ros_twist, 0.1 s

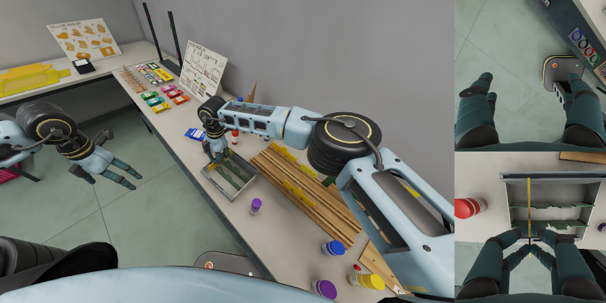R 473 106 111, -1 0 -100, -59 -81 1, 0, tips 19 -8 131, 19 6 131, -19 5 130, -19 -5 130. L 299 388 181, 0 0 -100, 0 -100 0, 112, tips 19 66 131, 19 -66 131, -19 -66 131, -19 66 131. Base. Camera 128 14 597, 62 9 -78, 15 -99 0

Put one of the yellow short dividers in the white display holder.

right_twist: {linear: {x: 0.006, y: 0.004, z: -0.026}, angular: {x: 0.00, y: 0.00, z: 0.00}}
right_gripper: {position: 0.000}
right_thumb: {thumb_x: 0.000, thumb_y: 0.000, thumb_z: 0.000}
right_index: {index_x: 0.000, index_y: 0.000, index_z: 0.000}
right_middle: {middle_x: 0.000, middle_y: 0.000, middle_z: 0.000}
right_ring: {ring_x: 0.000, ring_y: 0.000, ring_z: 0.000}
left_twist: {linear: {x: 0.000, y: 0.000, z: 0.000}, angular: {x: 0.00, y: 0.00, z: 0.00}}
left_gripper: {position: 0.112}
left_thumb: {thumb_x: 0.000, thumb_y: 0.000, thumb_z: 0.000}
left_index: {index_x: 0.000, index_y: 0.000, index_z: 0.000}
left_middle: {middle_x: 0.000, middle_y: 0.000, middle_z: 0.000}
left_ring: {ring_x: 0.000, ring_y: 0.000, ring_z: 0.000}
cmd_vel: {linear: {x: 0.000, y: 0.000}, angular: {z: 0.00}}
